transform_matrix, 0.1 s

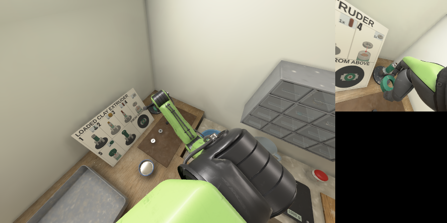R 534 -292 190, 3 -11 -99, 94 -33 7, 27, tips 15 17 124, 15 73 125, 6 45 63, -10 42 56. Base. Head -38 52. Camera 110 -47 754, 49 -38 -78, -62 -79 0
matrix: 0.334 0.942 0.033 0.534 0.938 -0.329 -0.107 -0.292 -0.090 0.067 -0.994 0.190; gripper: 0.027; thumb: 0.015 0.017 0.124; index: 0.015 0.073 0.125; middle: 0.006 0.045 0.063; ring: -0.010 0.042 0.056
base: 0.000 0.000 0.000
head: -0.666 0.900

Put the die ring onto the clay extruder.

matrix: 0.413 0.911 0.003 0.577 0.908 -0.412 -0.080 -0.317 -0.072 0.035 -0.997 0.204; gripper: 0.011; thumb: 0.016 0.034 0.122; index: 0.017 0.058 0.122
